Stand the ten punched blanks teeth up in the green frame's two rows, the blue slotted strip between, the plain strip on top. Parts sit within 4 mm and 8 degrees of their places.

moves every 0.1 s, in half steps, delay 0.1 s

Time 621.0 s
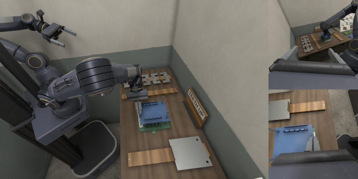C545 R496642345505584446400500491003e471549316 L401565428588543479471514405110e276533415

R499504502
hold
R497496501
hold
R498498499500502500521
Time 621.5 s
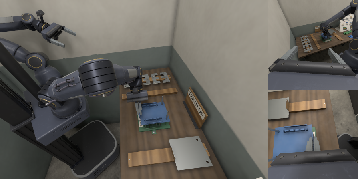C545 R496643346505584446400500491003e471550316 L401565428588543479471514405110e276533415

hold
hold
hold
hold
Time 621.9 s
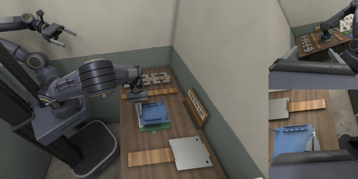C545 R496643345504584446400500492019e471550316 L401565428588543479471514405110e276533415

hold
R499498502
R499488504
R498476508
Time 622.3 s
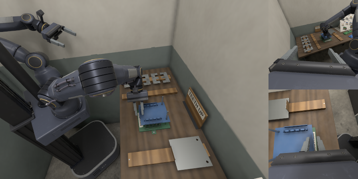C545 R496642346504584446400500492024e471550317 L401565428588543479471514405110e276533415

R496460518500498500500
R494452532501496503507
R489460559504490512500e507496523
R484474587508480521500e524518535
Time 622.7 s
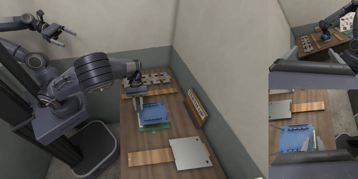C545 R495634353504585447401497489031e470546320 L401565428588543479471514405110e276533415

R478492611513462536500e538536544
R475502627520448549500e544550550
R473510634527440553500e547562555
R471516632531438552500e542568558
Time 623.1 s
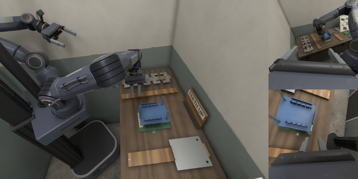C545 R491634378492591458415472455031e479556330 L401565429588543480471514405110e276533415

R471520634534434549500e538572563
R471522634537434546500e533574568
R473524634541434543500e527576572
R472526630542434539500e520578574
